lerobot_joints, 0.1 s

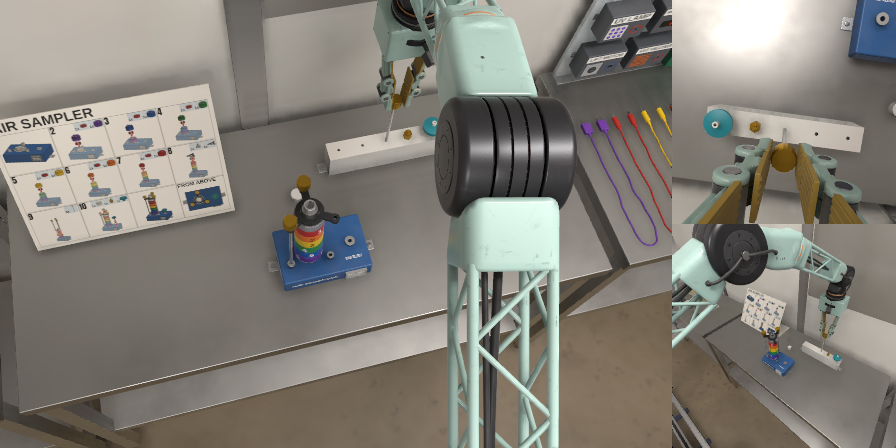R joints 13 58 58 0 64 -13, 1021 -220 1096, 0 0 -100, 0 100 0, 26. Torso joints 265. Base. Camera 318 148 2151, 39 -15 -91, -25 -97 5
{"j1.pos": 12.6, "j2.pos": 57.8, "j3.pos": 58.3, "j4.pos": 0.1, "j5.pos": 64.0, "j6.pos": -12.5, "grip.pos": 15, "t1.pos": 264.8, "forward.pos": 0.0, "left.pos": 0.0, "turn_left.pos": 0.0}

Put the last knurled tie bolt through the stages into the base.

{"j1.pos": 12.6, "j2.pos": 57.6, "j3.pos": 58.2, "j4.pos": 0.1, "j5.pos": 64.3, "j6.pos": -12.5, "grip.pos": 7, "t1.pos": 264.8, "forward.pos": 0.0, "left.pos": 0.2, "turn_left.pos": 0.0}
